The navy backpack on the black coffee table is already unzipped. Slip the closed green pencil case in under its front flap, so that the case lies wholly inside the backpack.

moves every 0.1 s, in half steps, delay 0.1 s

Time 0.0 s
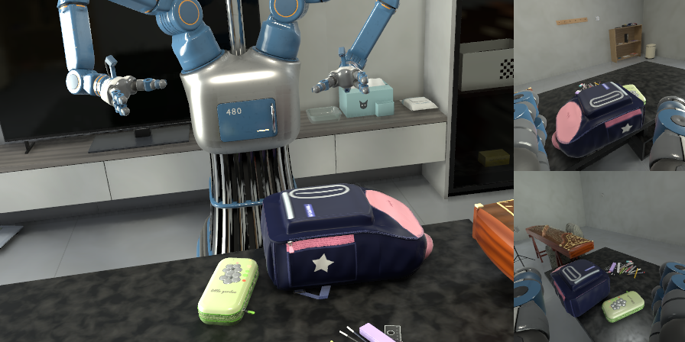C524 R418606615582507444443512419114t500428616i515570617m485570617e376532679 L553626665470507405405508531115t500572616i515429617m485429617e601552713

hold
R500504500 L500504500
R500516500e500516500 L500516500e500516500
R500532500e500532502 L500532500e500532500
R500544500e500544500 L500544500e500546500
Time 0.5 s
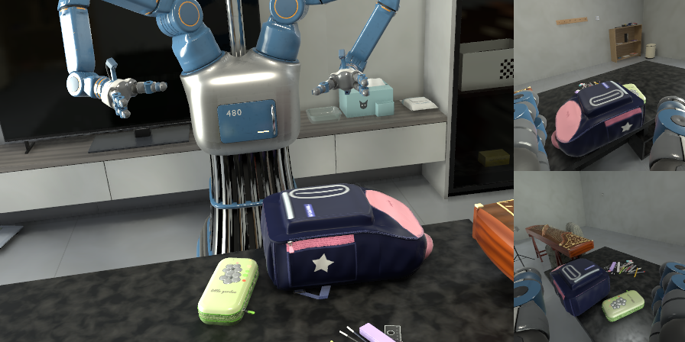C524 R418609615582507444443512419114t500428616i515570617m485570617e376534679 L553629665470507405405508531115t500572616i515429617m485429617e601554713

R500550500e497550496 L500552500e502554500
R500548500e497548496 L500550502e502552500
R500540500e500540500 L500540502e500540500
R500540502e500540500 L500538500e500538500
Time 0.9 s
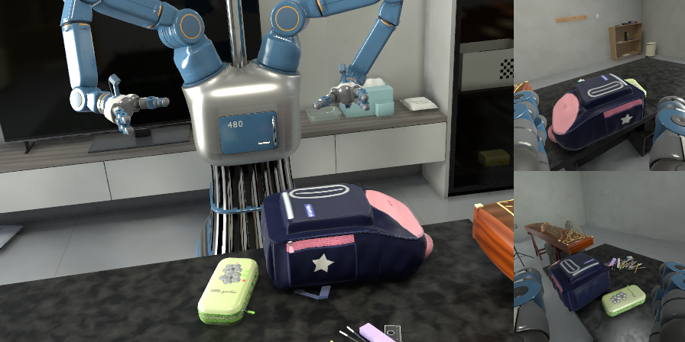C524 R418619614582507444443512419114t500428616i515570617m485570617e375544678 L553640665470507405405508531115t500572616i515429617m485429617e602565713

R500538502e500538500 L500538500e500538500
R500536500e500538500 L500538500e500538500
R500530500e503532504 L500530500e498530500
R500518500e505520505 L500516500e496516501
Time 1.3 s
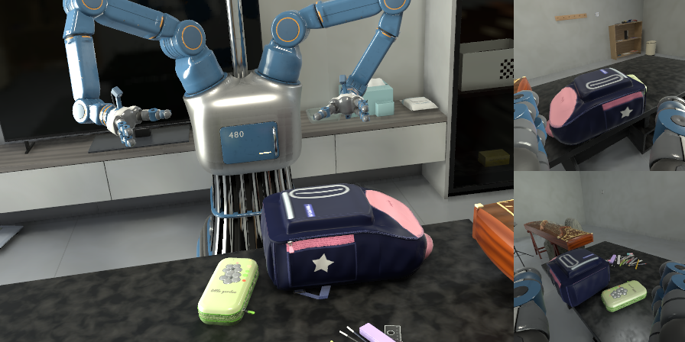C524 R418628615582507444443512419114t500428616i515570617m485570617e375553678 L553648665470507405405508531115t500572616i515429617m485429617e602573713

hold
hold
hold
hold
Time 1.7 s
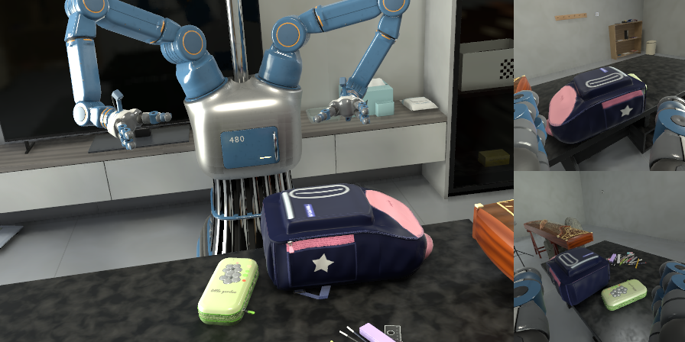C524 R418629615582507444443512419114t500428616i515570617m485570617e376555679 L553649665470507405405508531115t500572616i515429617m485429617e601575713

hold
Rt500498499i500502499m500502499
Rt500493496i500508496m500508496
Rt500486490i500515491m500515491
Rt500483486i500517487m500517487
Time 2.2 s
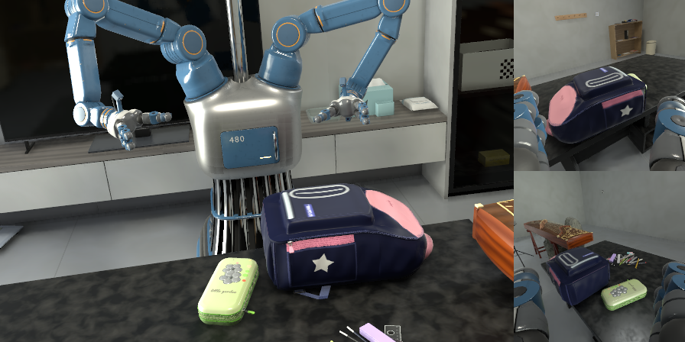C524 R418629615582507444443512419114t500425614i515575615m485575615e376555679 L553650665470507405405508531115t500572616i515429617m485429617e601575713

Rt500486488i500514489m500514489
hold
hold
hold
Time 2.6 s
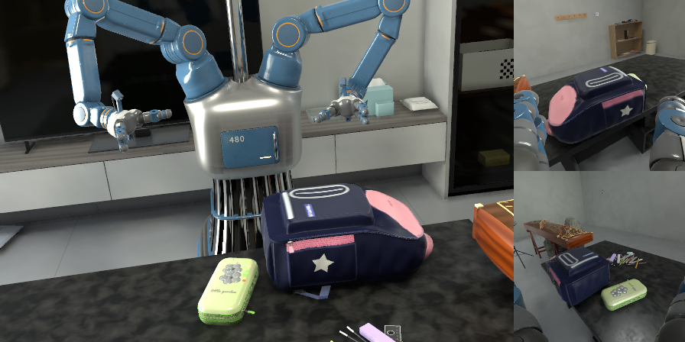C524 R418629615582507444443512419114t500410601i515589605m485589605e376555679 L553650665470507405405508531115t500572616i515429617m485429617e601575713

R502502500t500501501i500501499m500501499 L500500498i500501500m500501500
R509510493506504503500t500506506i500495504m500495504 L498500484506500501500t500495500i500506500m500506500
R518518484515506508500t500511509i500489508m500489508 L498500466514498500500t500488500i500512500m500512500
R529528474522510513500t500507506i500490508m500490508 L497498446520496501500t500488500i500511500m500511500
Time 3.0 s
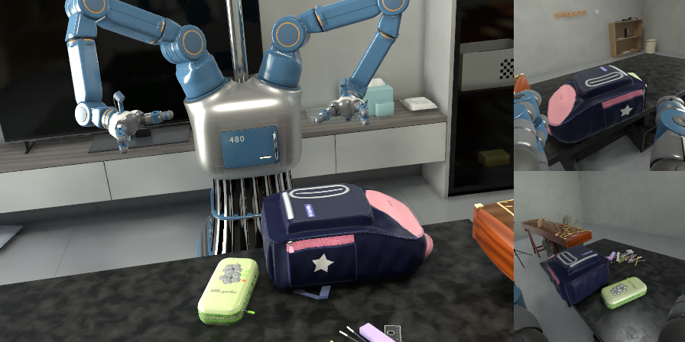C524 R420631613581510442441514420114t500412604i515588605m485588605e376555678 L553650662470510405405507531113t500569616i515433618m485433618e601574712

R536534467526512517500t500505504i500496503m500496503 L495498432526496501500t500490499i500511499m500511499
R538538465528514516500t500501501 L496498426528496500500t500490499i500511499m500511499
R538538467528514516500t500504503i500497502m500497502 L494498426529494502500t500489500i500511500m500511500
R538538467531514518500t500502502i500498502m500498502 L495498428531494502500t500488500i500512500m500512500
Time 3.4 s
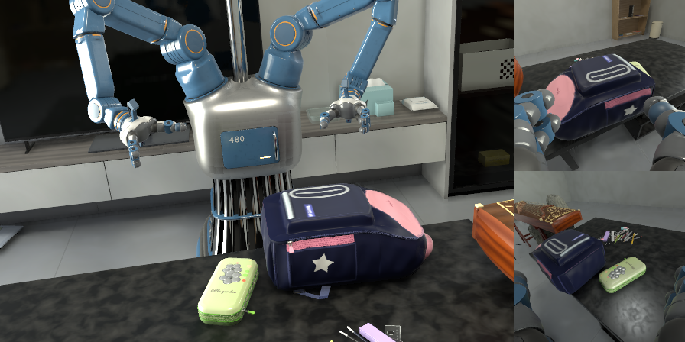C524 R427638606573531439432521429114t500418609i515582610m485582610e382553675 L552649647472528408404500529086t500556616i515447617m485447617e594563703

R538536465531514518500t500503502i500497502m500497502 L497498428530496500500t500496500i500501500m500501500
R538536465529514518500t500507504i500494503m500494503 L496498426528496500500t500495500i500505500m500505500
R538536465529514518500t500500499i500499501m500499501 L494498426528494500500t500498500i500502500m500502500
R538536467528514516500t500498499 L496498426530494500500t500495500i500505500m500505500
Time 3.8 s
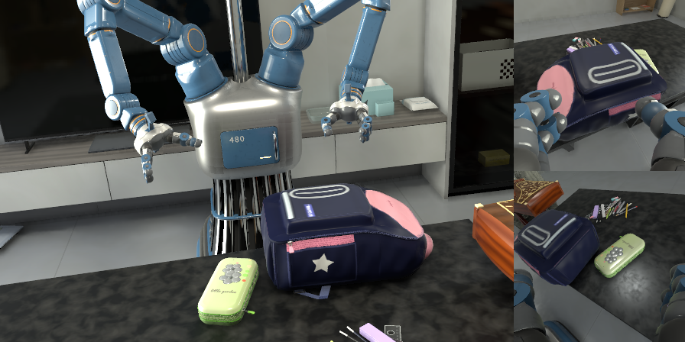C524 R436647598561554442423526442114t500423612i515577613m485577613e389551668 L551649631475547415403493524071t500548616i515454617m485454617e584552696

R538536467528514516500i500502499m500502499 L494498424531496502500i500503500m500503500
R538538465529512518500 L494498426529496502500t500489498i500509499m500509499
R538538465529512518500 L496498426528494500500t500499500i500501500m500501500
R537536463524518517500 L497498428528494500500t500492499i500507499m500507499
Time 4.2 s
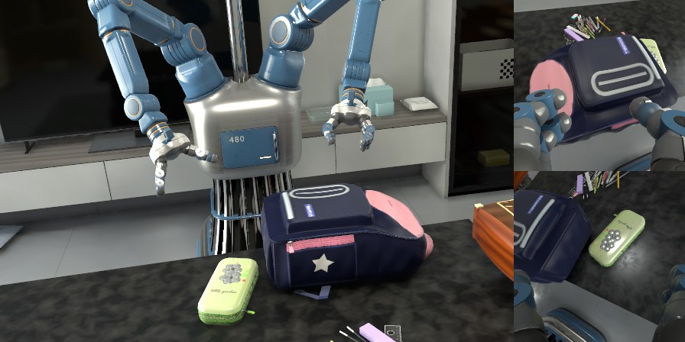C524 R445655591548573451414527456114t500420610i515579613m485579613e398553660 L550649614477564427403487519059t500541615i515459617m485459617e576547690

R537536463518520514500 L495498434528494500500t500503500i500499500m500499500
R533530472509518511500e518534471 L499500458522494497500t500503500
R523522479503516510500e454556488 L499502480516496496500
R510514481499518506500e451556492 L499500490511494494500
